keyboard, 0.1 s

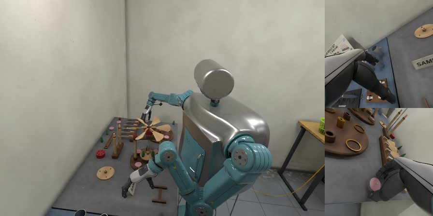R -84 761 1278, 0 100 0, -57 1 -82, 52, tips 15 14 125, 21 80 126, 5 81 126. L -52 628 482, 0 100 0, 95 0 31, 96, tips 15 12 123, 21 -106 124, 4 -106 125. Base. Camera 784, 3 44 90, 100 -7 0

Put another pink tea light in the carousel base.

-
